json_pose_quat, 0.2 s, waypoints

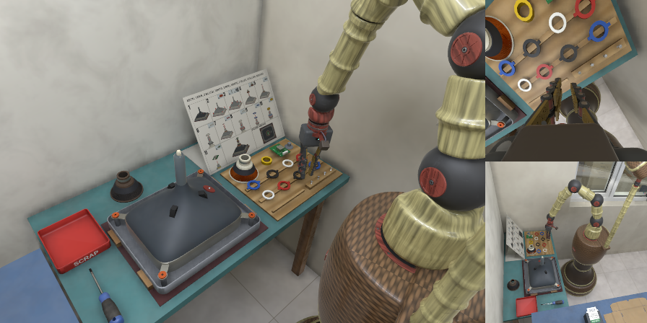R 411 -235 95, 1 1 -100, -68 -74 -1, 20. Base. Camera 81 609 834, 45 -63 -63, -79 -61 5
{"arm": {"position": [0.411, -0.235, 0.095], "rotation": [0.008, -0.932, 0.362, 0.000], "gripper": 0.020}, "base": [0.000, 0.000, 0.000]}

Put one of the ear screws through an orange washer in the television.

{"arm": {"position": [0.405, -0.274, 0.083], "rotation": [-0.001, -0.938, 0.348, -0.002]}}
